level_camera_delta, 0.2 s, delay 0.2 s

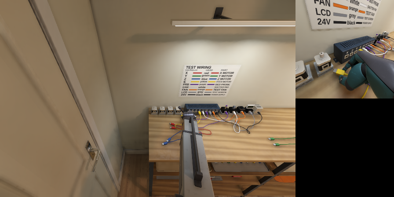R 306 824 760, -28 86 42, 84 0 55, 0, tips 15 34 121, 16 62 122, 7 32 72, -8 28 66, -17 31 58. Base. Camera 1704, 0 64 77, 100 0 0

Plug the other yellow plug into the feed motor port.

R500475500t500504498i500496499m500500500r500501498l500500501 B500500500
